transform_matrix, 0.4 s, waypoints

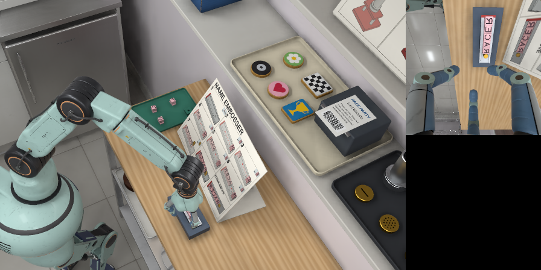R 111 -510 149, 1 -1 -100, 52 -85 1, 60, tips 0 -38 147, 33 19 147, -32 19 147. Base. Camera -484 -876 1544, 51 29 -81, 54 -84 5
matrix: 0.852 0.524 0.006 0.111 0.524 -0.852 -0.006 -0.510 0.002 0.008 -1.000 0.149; gripper: 0.060; thumb: 0.000 -0.038 0.147; index: 0.033 0.019 0.147; middle: -0.032 0.019 0.147
base: 0.000 0.000 0.000

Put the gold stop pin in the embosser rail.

matrix: 0.852 0.524 0.003 0.105 0.524 -0.852 -0.003 -0.509 0.001 0.004 -1.000 0.153; middle: -0.033 0.019 0.147
